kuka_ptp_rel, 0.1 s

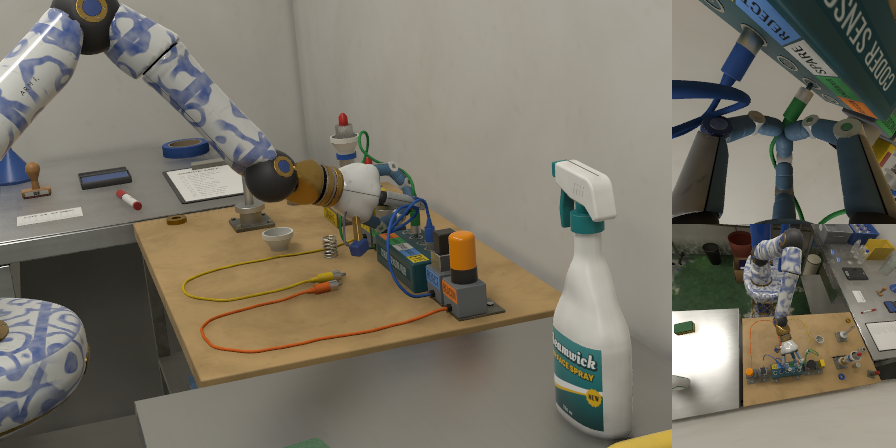R joints -36 48 -29 104 163 41 117, 731 183 98, 88 30 -36, -35 94 -6, 2, tips 0 -10 133, 5 7 132, -7 5 132. Torso joints 565. Base. Camera 353 -1364 535, 16 95 -28, 98 -19 -9

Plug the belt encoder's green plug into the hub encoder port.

PTP_REL {A1 -0.54, A2 0.68, A3 -0.73, A4 -0.07, A5 0.11, A6 0.44, A7 0.64}
GRIP(0.0)
